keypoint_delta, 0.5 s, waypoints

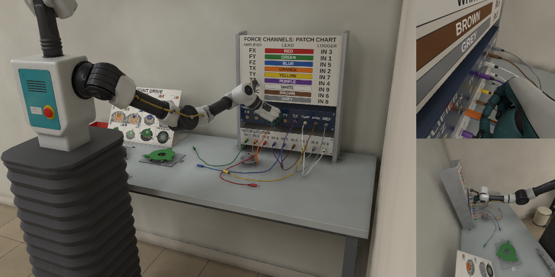R 267 567 1586, 20 88 44, 91 0 -41, 0, tips 17 36 107, 19 53 109, 7 45 65, -10 43 57, -22 41 52. Base. Camera 736, -2 36 93, 100 5 0

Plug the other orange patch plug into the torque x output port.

R502500504499500500499500500t501509496i502490494m500500498r500500499l501501499 B500500500
